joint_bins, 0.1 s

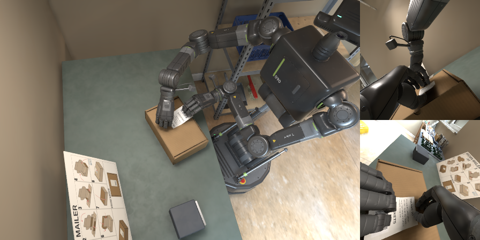R joints 51 38 -50 88 73 -68 -24, 518 -155 899, -2 -2 -100, 51 86 -3, 12, tips 15 33 124, 21 60 125, 4 61 125, -13 62 122, -28 64 109. L joints 41 -9 -91 88 -43 -97 86, 417 -166 917, 72 1 -69, -69 -1 -72, 19, tips 15 -28 124, 21 -62 125, 4 -62 125, -13 -62 122, -27 -65 109. Torso joints 332. Base. Camera 802 310 1960, -28 -37 -88, -89 45 9

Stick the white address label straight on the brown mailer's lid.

128 128 128 128 128 128 128 20 128 131 127 128 126 128 128 127 128 128 128 128 128 128 128 128 128 128 128 128 128 128 52 128 128 128 128 128 128 128 128 128 128 128 128 128 128 128 128 128 128 128
